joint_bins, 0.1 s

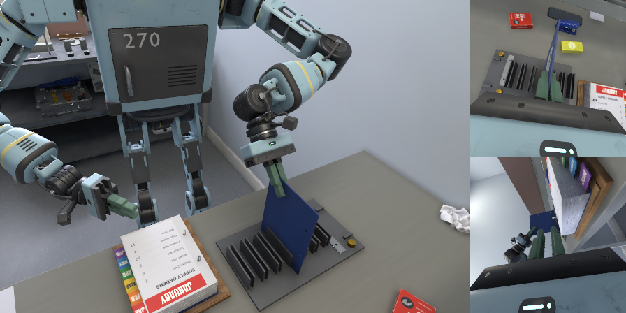R joints 15 48 -53 99 39 26 84, 394 -164 829, 72 69 -3, -1 -3 -100, 14. L joints 79 35 -89 108 22 -80 -92, 544 152 931, 70 9 -70, 13 -99 0, 3. Torso joints 495. Base. Camera 930 -164 1385, -71 35 -61, 40 91 7

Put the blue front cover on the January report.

127 130 133 129 117 130 110 32 129 128 129 129 129 127 127 1 128 128 128 128
